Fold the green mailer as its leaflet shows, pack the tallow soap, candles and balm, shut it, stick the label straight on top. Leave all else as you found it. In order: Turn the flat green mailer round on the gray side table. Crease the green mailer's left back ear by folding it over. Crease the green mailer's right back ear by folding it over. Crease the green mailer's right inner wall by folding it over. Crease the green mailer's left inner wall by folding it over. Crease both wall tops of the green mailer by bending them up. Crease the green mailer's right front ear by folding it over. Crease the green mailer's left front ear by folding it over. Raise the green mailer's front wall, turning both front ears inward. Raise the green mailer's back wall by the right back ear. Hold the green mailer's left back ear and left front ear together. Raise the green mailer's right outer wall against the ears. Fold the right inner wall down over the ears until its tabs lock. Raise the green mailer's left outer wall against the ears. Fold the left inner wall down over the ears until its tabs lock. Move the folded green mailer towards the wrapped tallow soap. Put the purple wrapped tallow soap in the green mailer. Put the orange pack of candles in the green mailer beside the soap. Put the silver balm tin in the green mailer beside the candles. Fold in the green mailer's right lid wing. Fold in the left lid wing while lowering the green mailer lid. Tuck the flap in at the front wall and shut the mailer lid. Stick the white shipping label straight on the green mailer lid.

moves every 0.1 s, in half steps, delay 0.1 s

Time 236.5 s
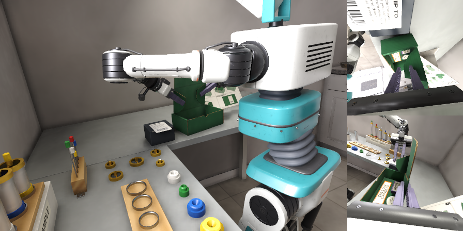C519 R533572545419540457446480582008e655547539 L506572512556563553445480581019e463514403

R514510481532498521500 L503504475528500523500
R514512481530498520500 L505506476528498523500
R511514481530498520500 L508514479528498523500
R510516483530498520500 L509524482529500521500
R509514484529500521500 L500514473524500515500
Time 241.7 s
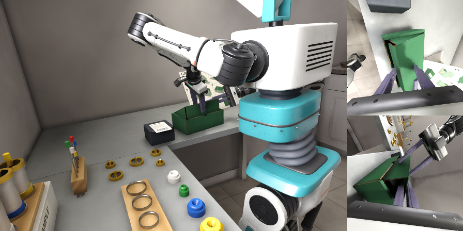C519 R540584534404520481474410535008e675561521 L530583519514588546454465582062e480489436

hold
hold
L500506500
hold
hold
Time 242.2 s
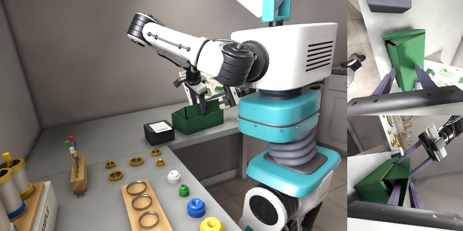C519 R540583534404520480474410535026e675561521 L530584519514588545454465582067e479489436

hold
R505500504
R531494508
R562488513
R583484516
R583482516 L501502496
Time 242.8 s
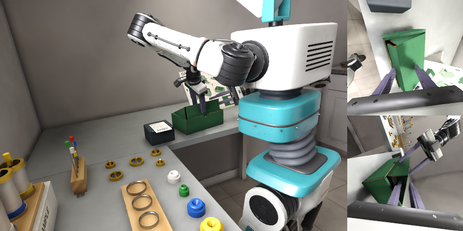C519 R550582536404520481474410535026e681558519 L530584519514588545454465582068e479489436

R551490508 L509496482498502499500
R516496502 L515490466498506499500e501484486
L512506474e500492493
R500500500 L504526491
L502538497
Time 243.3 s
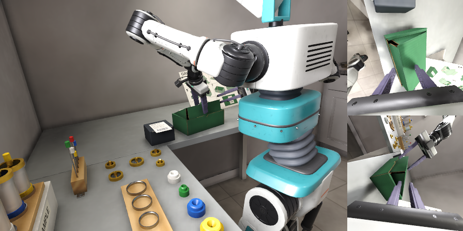C519 R559579538404520480474410535026e689552516 L532585514515588545456465583067e479488434

L500536500
L500532500
L497526500
L497520500
L499514502
